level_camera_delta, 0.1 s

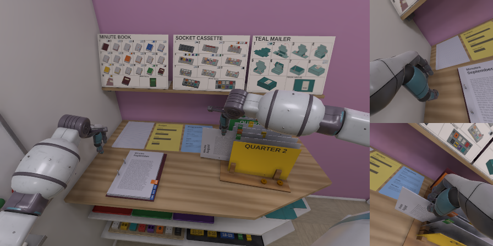R 199 509 681, -1 100 0, 21 0 98, 0, tips 22 49 152, 33 66 154, 10 67 154. L -430 577 648, -1 100 6, 25 6 -97, 52, tips 21 -22 153, 30 -94 154, 6 -94 154. Base. Head -26 34. Camera 734, 0 56 83, 100 0 0

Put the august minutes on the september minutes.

R453479510500500499500t503525490i497487494m498489494 L500501500500500500501t500500500i500500500m500500500 B500500500
